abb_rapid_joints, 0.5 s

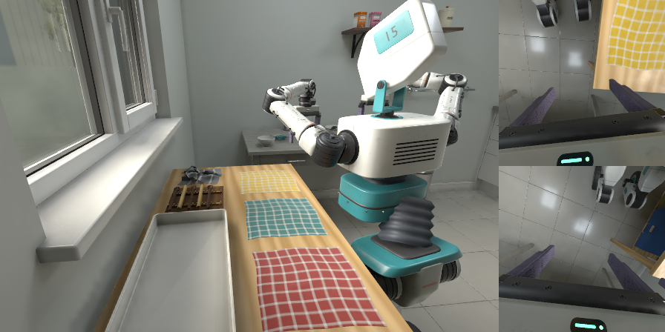R joints 141 47 -120 96 -57 97 -138, 432 -271 192, 0 0 -100, 0 100 0, 128. L joints 115 16 -97 73 -67 97 -123, 505 70 148, 0 0 -100, 0 100 0, 128. Torso joints 212. Base. Camera -655 730 485, 89 -29 -34, -31 -95 -1
T_ROB_R: MoveAbsJ [141.1,47.1,-120.1,96.0,-56.6,97.0,-138.1], vmax, fine, tool0;
T_ROB_R: g_MoveTo 128.0;
T_ROB_L: MoveAbsJ [115.1,16.1,-97.3,73.0,-66.8,97.0,-123.1], vmax, fine, tool0;
T_ROB_L: g_MoveTo 128.0;
Set_torso [212.2];
Set_base [0.0,0.0,0.0];

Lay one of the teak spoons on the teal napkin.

T_ROB_R: MoveAbsJ [141.1,47.1,-120.1,96.1,-56.6,96.9,-138.1], vmax, fine, tool0;
T_ROB_L: MoveAbsJ [115.1,16.3,-97.3,73.2,-66.9,96.9,-123.2], vmax, fine, tool0;
Set_base [-2.5,0.0,4.9];
